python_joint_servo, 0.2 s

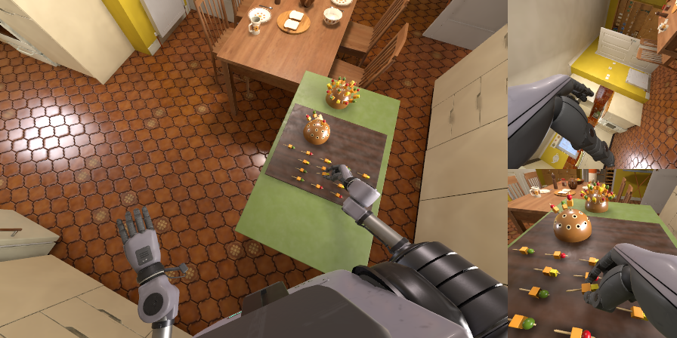R joints -42 37 109 -4 -31 101, 305 -432 52, 33 40 -86, 61 -78 -13, 2, tips 13 33 124, 21 56 125, 5 44 71, -11 40 62, -27 38 56. L joints -49 23 130 -83 -24 71, 331 315 261, 68 42 -61, -73 29 -62, 96, tips 15 12 123, 26 -105 124, 5 -106 125, -16 -106 122, -40 -102 103. Torso joints 636. Base. Camera 209 -18 840, 29 -11 -95, -35 -94 0
right.servo_j([-0.737, 0.649, 1.900, -0.069, -0.538, 1.763])
right.gripper.move(0.002)
right.move_thumb(0.013, 0.033, 0.124)
right.move_index(0.021, 0.056, 0.125)
right.move_middle(0.005, 0.044, 0.071)
right.move_ring(-0.011, 0.040, 0.062)
right.move_little(-0.027, 0.038, 0.056)
left.servo_j([-0.848, 0.395, 2.269, -1.449, -0.418, 1.247])
left.gripper.move(0.096)
left.move_thumb(0.015, 0.012, 0.123)
left.move_index(0.026, -0.105, 0.124)
left.move_middle(0.005, -0.106, 0.125)
left.move_ring(-0.016, -0.106, 0.122)
left.move_little(-0.040, -0.102, 0.103)
torso.move(0.636)
base.move(0.000, 0.000, 0.000)

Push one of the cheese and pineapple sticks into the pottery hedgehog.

right.servo_j([-0.744, 0.765, 1.952, -0.059, -0.600, 1.714])
right.gripper.move(0.000)
right.move_thumb(0.018, 0.053, 0.117)
right.move_index(0.019, 0.037, 0.116)
right.move_middle(0.005, 0.044, 0.068)
right.move_ring(-0.011, 0.041, 0.060)
right.move_little(-0.027, 0.038, 0.055)
left.servo_j([-0.847, 0.393, 2.269, -1.448, -0.417, 1.245])
